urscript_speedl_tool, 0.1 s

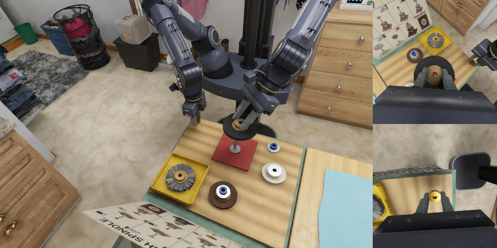R -43 683 642, 0 100 0, 44 0 90, 29. L 104 534 482, -54 82 -19, -32 0 95, 37. Base. Camera 752, -9 74 67, 99 12 0

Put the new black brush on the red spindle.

speedl(in_tool([0.000, 0.000, 0.000, 0.00, 0.00, 0.00]), a=5) # right
rq_move(253) # right
speedl(in_tool([-0.030, 0.074, 0.026, 0.00, 0.00, 0.00]), a=5) # left
rq_move(195) # left
set_base([0.000, 0.000, 0.00])
